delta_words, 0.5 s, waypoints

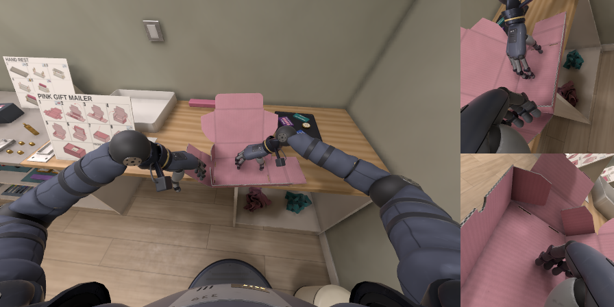R 88 558 409, -2 100 2, -99 -2 14, 86, tips 12 -3 124, 21 96 126, 4 100 126, -12 97 122, -28 97 106. L -130 432 259, -9 99 -6, -76 -11 -64, 65, tips 14 -6 125, 21 -86 126, 4 -87 125, -13 -87 122, -27 -89 109. Base. Head 0 49. Camera 1374, 0 75 66, 100 0 0

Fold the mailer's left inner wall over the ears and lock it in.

R left 50 down 17 near 26 tipnear 2 cw 4 tipright 1 close 34t503524501i499489501m500491500r500500500l500500500 L down 1 away 2 tipaway 0t500500500i500500500m500500500l500500500 B500500500
